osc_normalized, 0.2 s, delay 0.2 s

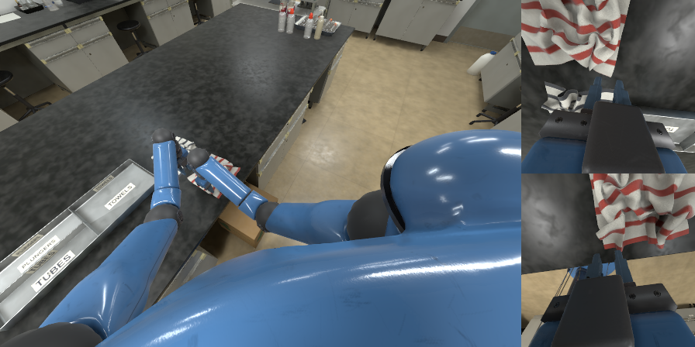R 507 49 870, 0 0 -100, 64 -77 0, 26. L 647 153 872, 0 0 -100, -57 82 0, 25. Base. Head -21 59. Camera 93 -23 1590, 48 -19 -86, -36 -93 0

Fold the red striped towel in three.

[0.013, -0.006, -0.116, -0.001, 0.003, 0.004, 0.51, 0.005, 0.001, -0.119, 0.000, 0.003, -0.028, 0.47, 0.000, 0.000, 0.000, 0.000, 0.000]
